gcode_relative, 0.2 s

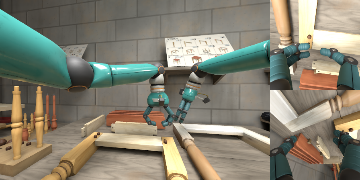R 731 -105 825, 23 28 -93, -93 36 -12, 98, tips 0 -58 145, 12 56 147, -12 57 147. L 623 7 800, 3 -5 -100, -12 99 -6, 23, tips 0 21 129, 12 -20 130, -12 -20 130. Base. Head 12 0. Camera 181 19 958, 98 21 -1, 21 -98 0

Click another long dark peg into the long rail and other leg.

T1 G91 G1 X0.0 Y0.0 Z0.0 A0.0 B0.0 C0.0 S98.6
T2 G91 G1 X7.3 Y38.0 Z28.4 A-1.9 B-3.4 C-0.1 S23.1
